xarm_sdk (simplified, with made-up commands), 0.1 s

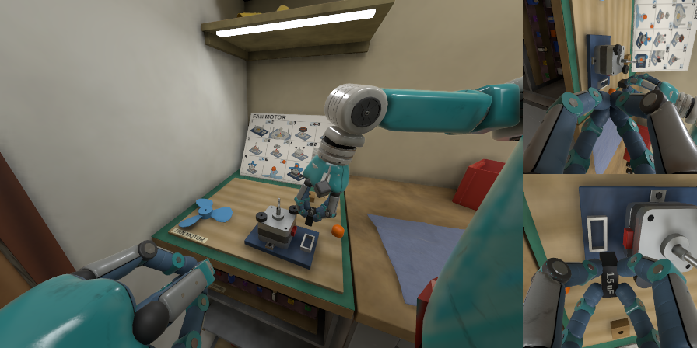R 291 -358 1003, 17 5 -98, 90 -41 14, 20, tips 0 -17 123, 17 0 122, 0 17 122, -17 0 123. L 265 -91 1078, 46 -76 -46, 74 4 67, 3, tips 0 8 122, 7 0 122, 0 -8 123, -7 0 122. Base. Head -44 24. Camera 143 -64 1231, 66 -63 -41, -69 -72 0
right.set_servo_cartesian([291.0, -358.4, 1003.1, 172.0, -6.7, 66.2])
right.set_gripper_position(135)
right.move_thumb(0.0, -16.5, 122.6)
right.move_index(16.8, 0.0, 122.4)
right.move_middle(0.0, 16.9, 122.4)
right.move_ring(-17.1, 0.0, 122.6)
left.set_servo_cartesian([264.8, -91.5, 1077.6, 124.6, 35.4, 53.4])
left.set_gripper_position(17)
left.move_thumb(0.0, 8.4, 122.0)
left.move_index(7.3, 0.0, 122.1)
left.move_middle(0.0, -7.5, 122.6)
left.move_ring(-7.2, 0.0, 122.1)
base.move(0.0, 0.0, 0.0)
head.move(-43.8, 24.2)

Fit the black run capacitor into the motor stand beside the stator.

right.set_servo_cartesian([282.2, -342.1, 979.3, 172.4, -6.5, 65.8])
right.set_gripper_position(34)
right.move_thumb(0.0, -4.1, 116.4)
right.move_index(0.8, -2.0, 115.2)
right.move_middle(-2.0, 0.7, 115.0)
right.move_ring(2.8, -2.0, 111.6)
left.set_servo_cartesian([264.5, -91.7, 1077.7, 124.6, 35.4, 53.3])
left.set_gripper_position(0)
left.move_thumb(0.0, 6.4, 120.9)
left.move_index(3.8, 0.0, 120.2)
left.move_middle(0.0, -3.3, 120.4)
left.move_ring(-3.8, 0.0, 120.2)
head.move(-43.7, 24.1)
